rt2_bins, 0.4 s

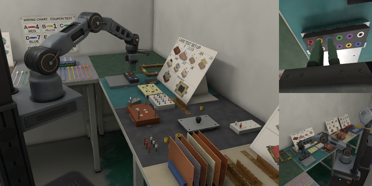R 652 83 79, 0 0 -100, -43 -90 0, 14. Base. Camera -334 -1030 557, 63 67 -40, 73 -69 -1

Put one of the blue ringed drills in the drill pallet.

0 104 57 128 128 128 126 218 128 128 128
